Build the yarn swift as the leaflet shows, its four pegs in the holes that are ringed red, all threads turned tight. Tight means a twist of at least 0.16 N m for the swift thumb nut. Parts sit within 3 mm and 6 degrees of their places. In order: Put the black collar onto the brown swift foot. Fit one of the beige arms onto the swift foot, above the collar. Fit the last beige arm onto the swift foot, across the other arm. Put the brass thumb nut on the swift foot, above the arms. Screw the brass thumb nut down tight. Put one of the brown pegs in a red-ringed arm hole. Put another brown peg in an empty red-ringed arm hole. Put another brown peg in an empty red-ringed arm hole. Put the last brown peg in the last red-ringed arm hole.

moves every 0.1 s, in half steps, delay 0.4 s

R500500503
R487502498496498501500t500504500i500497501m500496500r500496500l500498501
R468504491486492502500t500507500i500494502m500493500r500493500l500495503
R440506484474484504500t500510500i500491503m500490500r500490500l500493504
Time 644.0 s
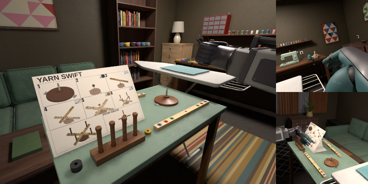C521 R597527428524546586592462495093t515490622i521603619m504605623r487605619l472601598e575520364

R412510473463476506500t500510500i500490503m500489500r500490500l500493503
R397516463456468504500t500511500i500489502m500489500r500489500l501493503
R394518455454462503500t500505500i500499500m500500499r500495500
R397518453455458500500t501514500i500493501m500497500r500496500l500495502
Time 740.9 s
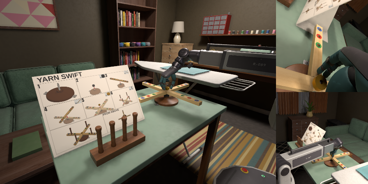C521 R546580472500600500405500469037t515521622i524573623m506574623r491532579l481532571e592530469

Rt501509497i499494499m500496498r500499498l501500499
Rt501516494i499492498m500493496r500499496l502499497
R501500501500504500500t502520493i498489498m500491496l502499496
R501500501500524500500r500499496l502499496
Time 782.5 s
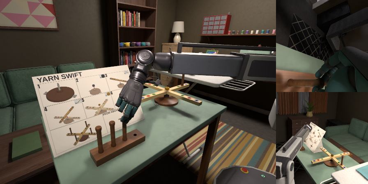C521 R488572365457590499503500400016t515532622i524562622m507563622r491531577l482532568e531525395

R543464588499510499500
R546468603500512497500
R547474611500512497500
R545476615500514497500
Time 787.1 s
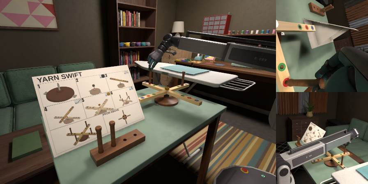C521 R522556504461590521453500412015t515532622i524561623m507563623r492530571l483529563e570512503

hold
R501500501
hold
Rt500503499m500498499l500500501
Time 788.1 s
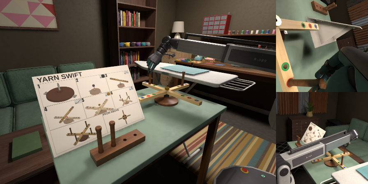C521 R521560503463591522453502412016t515532622i524561623m507563623r492530571l483529563e568514502

Rt500493500i500507500m500507500r500500502l500501502
Rt500491500i500510500m500509500r499501503
Rl499502505
Ri500505500r500501503
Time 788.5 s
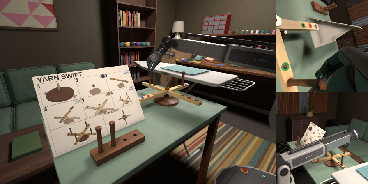C521 R521560503463591522453502412018t515530622i524563623m507564623r492530571l483529563e568514502

Rr500501503l500502504
R501496501
R501480501r500500502l500501502
R501462499l500501502
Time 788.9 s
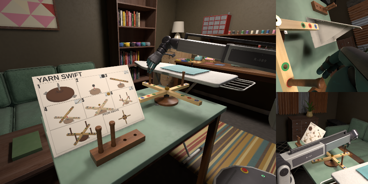C521 R521560503463591522453502412034t515523622i524571623m507572623r492530573l483530564e568514502

R499458490
R496466474500498500500
R490476440500494500500l500500501
R483486408500492500500
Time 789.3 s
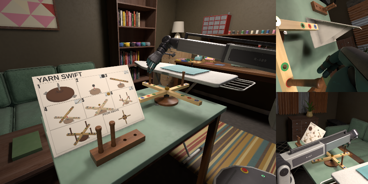C521 R521558503463591522453502412038t515521622i524574623m507574623r492531577l482532569e568513502

R478494388499492501500
R478500381499492501500
R476504380499492501500
R475506381499490501500
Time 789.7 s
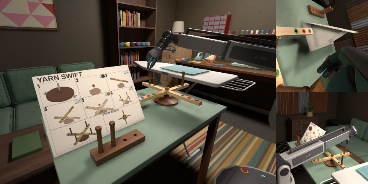C521 R519551497463591521454502411039t515521622i524574623m507574623r492531578l482533570e567507497

R475508381499490501500
R473508382499492501500
R470508382497492500500
R469508383497490500500
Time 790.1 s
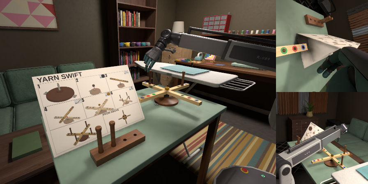C521 R514551471461590519460502409039t515521622i524574623m507574623r492531578l482532570e563507476

R468508382499490501500
R468508382499492501500
R466508383499492501500
R465508384499492501500
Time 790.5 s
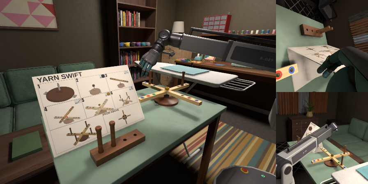C521 R508553445460590516465502406039t515521622i524574623m507574623r492531578l482532570e557509455

R463510383499492501500
R462510384499492501500
R460512386497490500500
R460512386497492500500
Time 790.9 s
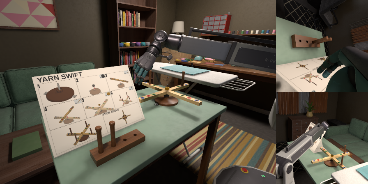C521 R500555420459590513471501404039t515521622i524574623m507574623r492531578l482532570e550510434

R460516386499492501500
R459520387499492501500
R458524393499492501500
R461526401499492501500
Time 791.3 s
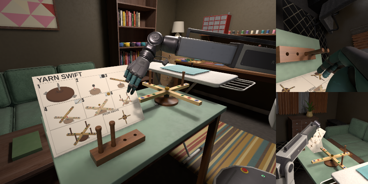C521 R492557394458590511477501403039t515521622i524574623m507574623r492531578l482532570e541512415

R471524425497494503500
R482518452
R491508478499498501500
hold
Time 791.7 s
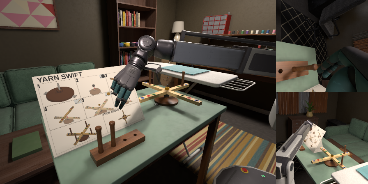C521 R483562370458590508483501401039t515521622i524574623m507574623r492531578l482532570e531516395

hold
hold
hold
hold
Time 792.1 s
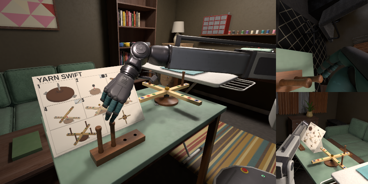C521 R478566357457590506486500401039t515521622i524574623m507574623r492531578l482532570e526519385

R500500506
hold
hold
R500498503
hold
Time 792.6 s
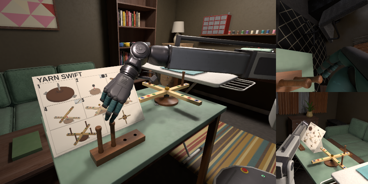C521 R478565357457590506486500401039t515521622i524574623m507574623r492531578l482532570e526519385

R500500503t500502500m499498500
R500508503t500503500i500497500m499497500
R501518501t500509498m500496499r500500498l501500499
R501526501t500501500i500501500m500499500r500500499l501500500
R501530501t500500501i500499500
R501528501t501507498i499496499m500496499r500500499l500500499
R501522501t500499500i500501500m500500501r499500500l500500501
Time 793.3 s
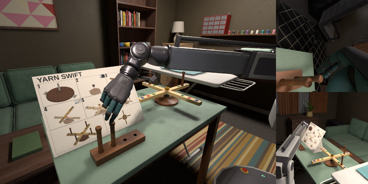C521 R478566358457590506486500401036t515522622i524574623m506572623r492531578l482532570e526520385

R500510503t499500500m500500501
Rt499495502i500501501m500502501r500500501
Rt500497501
Ri500498500
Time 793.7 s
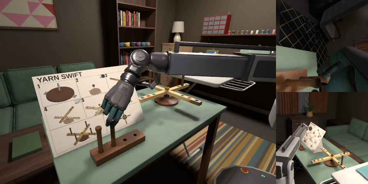C521 R478572357457590506486500401030t515526622i524571622m506570622r492531578l482532570e526525385

hold
hold
Rt500505500i500496500m500496500
Rt500506500i500493500m500494500
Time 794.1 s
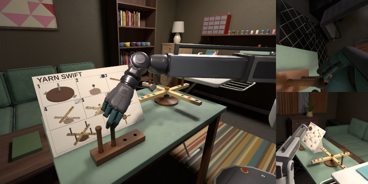C521 R478574358457590506486500401032t515524622i523572623m506571623r491531579l482532570e526527385

Ri500490500m500494500
Rt500505500i500496500m500494500
Rt500505500i500496500m500495500
Rt500501499i500501500m500499499r500500499
Rt500504498i500498499m500497498r500499497l501500499
Rr500499496l501499497
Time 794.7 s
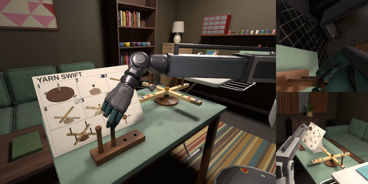C521 R478574357457590506486500401021t515529622i524565623m506566623r491531579l482532570e526527385

R501490501t500505499i500497499r500499496l501499496
R501472501r500499496l501499497
R504458504500502500500t500504499m500497500r500499496l501500497
R505452509500506500500r500499496
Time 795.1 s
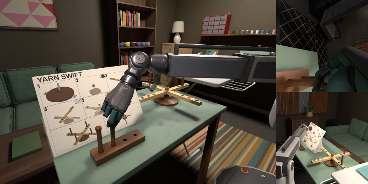C521 R478574357457590506486500401016t515531622i524562623m506563623r491531578l482532570e526527385

R520456520500518500500
R540462536500534500500
R558472550500550500500
R564480558500558500500
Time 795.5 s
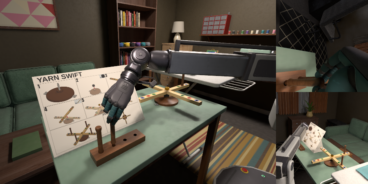C521 R478570357457590506486500401015t515532622i524561622m506562622r492530574l482531566e526522385

R567484561500560500500
R568488562500562500500
R568490562500562500500
R568490562503562500500
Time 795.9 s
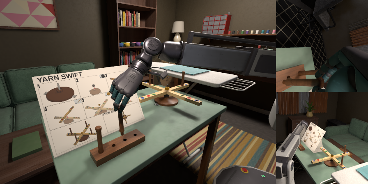C521 R486561364460590516463500407015t515532622i524561622m506562623r492529572l482531564e539516386

R568490562501562499500
R567490564501562499500
R568488565501562499500
R567488564503562500500
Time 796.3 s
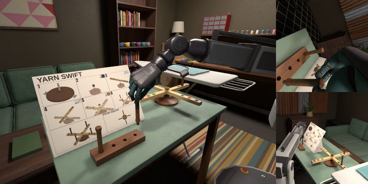C521 R499558376468590530431499428015t515532622i524561622m506562623r492529572l482531564e559514386

R565488565501562499500
R565488565501562499500
R567488566501562499500
R567486566501562499500
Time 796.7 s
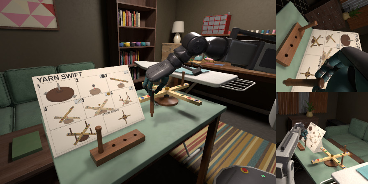C521 R516556391487590541404500471015t515532622i524561622m506562623r492529572l482531564e573513385

R568486568501562499500
R568486568500562497500
R568488568500562497500
R567490566502562496500
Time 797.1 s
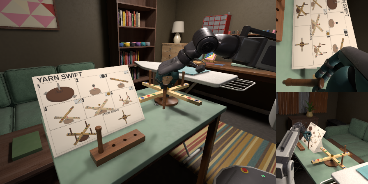C521 R531553404506590543401499515015t515532622i524561622m506562623r492529572l482531564e581511385

R568492568502562496500
R568494568500562497500
R565500568501562499500
R564506566500562497500
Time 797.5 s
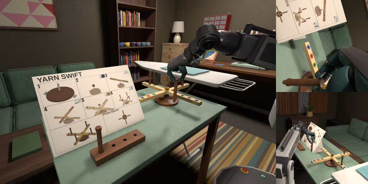C521 R546550418524590536417499556015t515532622i524561622m506562623r492529572l482531564e584509389

R556508557500554497500
R543510542500540497500m500496498r500500498l501500500
R525508526500524497500
R509504513500510497500
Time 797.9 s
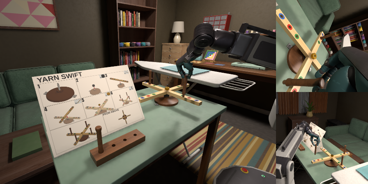C521 R561549431537590522450499587015t515532622i524561622m506562623r492529572l482531564e584508398

hold
R500500503
hold
hold
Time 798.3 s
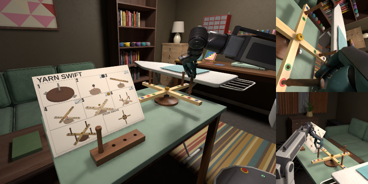C521 R571551439542590510478500598015t515532622i524561622m507562623r492529571l483531564e584509406

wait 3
R501500501t501504499i499499500m500498499l501499500
hold
hold
R500500503t500504499
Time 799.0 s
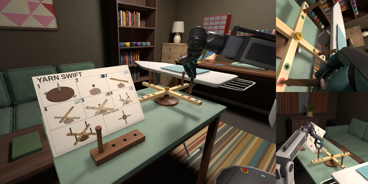C521 R571551440543590510479499598015t515532622i524561622m507562623r492529571l483531564e583509406

Ri500498500
hold
hold
hold
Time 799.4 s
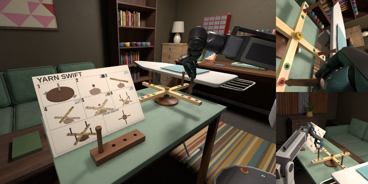C521 R571551439543590510479499598015t516532622i523561622m507562623r492529571l483530563e583510406

hold
R497502503
R494504502
R494506502
R494506502
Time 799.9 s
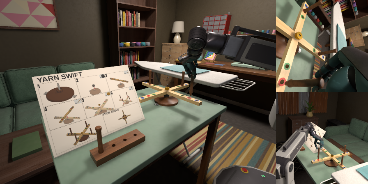C521 R571551439543590510479499598015t516532622i524561623m507562623r492529571l483530563e583510406

R497508503
R500512503
R500514503
R500514503
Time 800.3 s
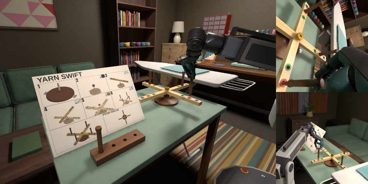C521 R570552439543590510479499598015t516532622i524561623m507562623r492529571l483530563e583510406

R501516504500500503500
R504516504
R505516503498500504500
R505516503498500504500
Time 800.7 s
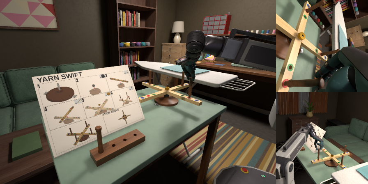C521 R570555439543590510479499598015t516532622i524561623m507562623r492529571l483530563e582512406

hold
hold
R500500503
hold
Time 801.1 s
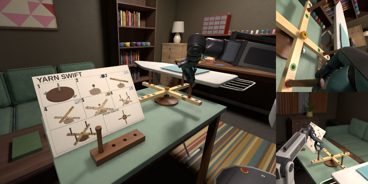C521 R570558440542590509479499598015t516532622i524561623m507562623r492529571l483530563e584515406

Rt500503499i500499500m500498499
Rt500501500m500499500r500500499
Rt500499500i500501500m500501500r500500499l499500500
Rr499500500l499500500
Rt500499500i500502500m500501500r499500500l501500500
Rt500499500m500501500r500500501l501500500
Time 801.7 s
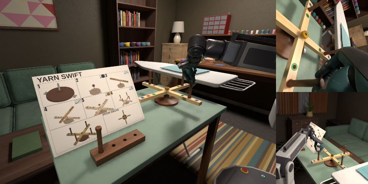C521 R571559440541591509479499598015t516531622i524561623m507562623r492529571l483530563e584516406

Rt500497500i500503500m500503500r501500500
Rt500494500i500508500m500507500r500501503l500501503
Rt500491500i500511500m500510500l500502504
Rt499493500r499501503l500502505
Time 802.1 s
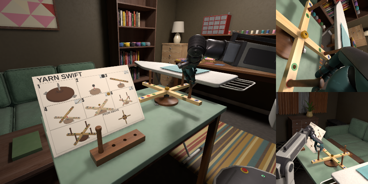C521 R571559440541591509479499598018t516530622i524562623m507563623r492529571l482530563e585516407

Rr500501503l500502505
Rr500501503l500501502
Rl500501502
Rl500501502
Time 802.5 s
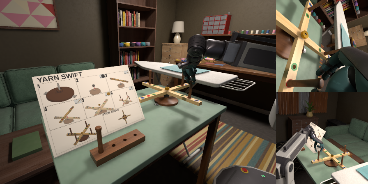C521 R571559440541591509479499598030t516525622i524570623m507570623r492530573l482530565e584516406

R500496503
R500480503
R500464503
R493460495500494500500
R480466483500488500500
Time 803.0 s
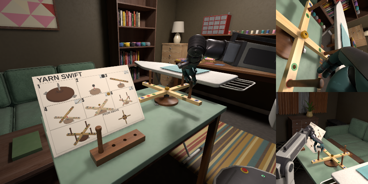C521 R571559440541591509479499598039t515520622i524574623m507574623r492531578l482532570e585516407

R456480459500474500500
R432492438500460500500
R417500424499450499500
R410506419499448499500
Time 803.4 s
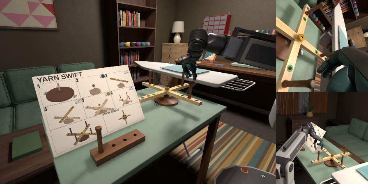C521 R570552439540591510477499597039t515520622i524574623m507574623r492531578l482533570e584511406

R409510418499446501500
R410512417499446501500
R410514417499446501500
R409514418499446501500
